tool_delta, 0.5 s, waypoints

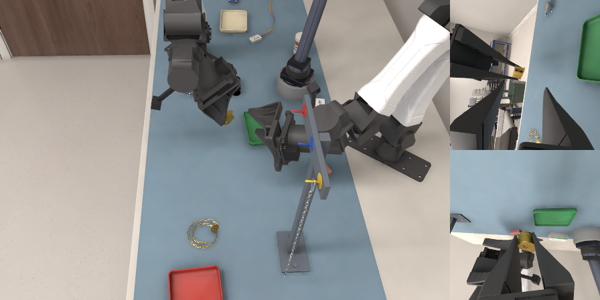R 0 710 669, 61 79 -9, -13 21 97, 24. L 82 705 655, -90 30 31, 31 95 -4, 62. Camera 1624, 1 78 63, 100 -2 0

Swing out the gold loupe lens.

R500500500500500500490 L504488531499509510472
